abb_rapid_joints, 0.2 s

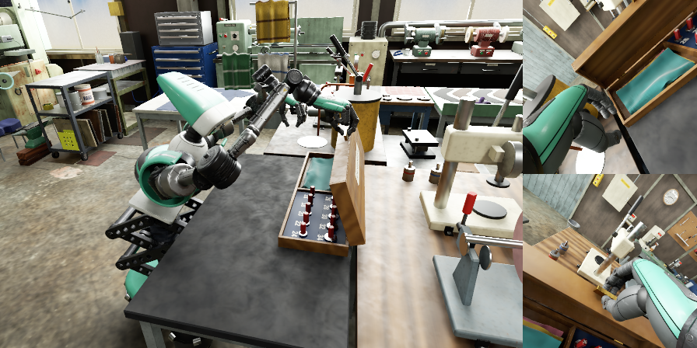R joints 144 31 -75 75 63 -87 46, 712 -146 236, 33 -3 -94, 94 -10 33, 5, tips 16 40 122, 23 59 124, 6 59 124, -10 43 56, -22 42 51. L joints 132 46 -57 113 81 -101 50, 533 121 162, 13 -2 -99, -97 22 -13, 28, tips 15 -25 124, 24 -68 126, 6 -68 125, -10 -40 66, -21 -39 59. Torso joints 40. Base. Camera 624 -1121 606, -16 87 -47, 99 16 -3
T_ROB_R: MoveAbsJ [144.2,30.6,-74.7,75.2,63.0,-87.2,46.3], vmax, fine, tool0;
T_ROB_R: g_MoveTo 4.7;
T_ROB_R: Set_thumb [15.9,39.8,122.0];
T_ROB_R: Set_index [23.3,59.4,124.4];
T_ROB_R: Set_middle [5.7,59.5,124.1];
T_ROB_R: Set_ring [-9.9,42.8,55.6];
T_ROB_R: Set_little [-21.9,41.7,50.8];
T_ROB_L: MoveAbsJ [132.4,46.4,-56.7,112.9,81.1,-100.8,50.2], vmax, fine, tool0;
T_ROB_L: g_MoveTo 28.2;
T_ROB_L: Set_thumb [14.9,-25.0,124.2];
T_ROB_L: Set_index [23.7,-68.1,125.5];
T_ROB_L: Set_middle [6.2,-68.3,124.8];
T_ROB_L: Set_ring [-9.8,-40.0,65.9];
T_ROB_L: Set_little [-20.9,-39.3,59.2];
Set_torso [39.9];
Set_base [0.0,0.0,0.0];

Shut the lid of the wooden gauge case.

T_ROB_R: MoveAbsJ [144.1,35.3,-75.5,85.6,61.2,-87.1,51.7], vmax, fine, tool0;
T_ROB_R: g_MoveTo 0.0;
T_ROB_R: Set_thumb [15.9,41.8,121.5];
T_ROB_R: Set_index [22.6,57.0,123.7];
T_ROB_R: Set_middle [6.0,57.1,123.2];
T_ROB_R: Set_ring [-10.1,42.5,56.1];
T_ROB_R: Set_little [-21.3,41.3,51.5];
T_ROB_L: MoveAbsJ [132.6,46.2,-56.7,112.7,81.1,-101.0,50.2], vmax, fine, tool0;
T_ROB_L: g_MoveTo 28.8;
T_ROB_L: Set_thumb [14.6,-25.0,124.3];
T_ROB_L: Set_index [24.2,-68.0,125.9];
T_ROB_L: Set_middle [6.2,-68.2,124.7];
T_ROB_L: Set_ring [-9.9,-40.0,65.8];
T_ROB_L: Set_little [-21.3,-39.4,58.7];
Set_torso [39.1];
Set_base [0.0,-0.2,0.0];
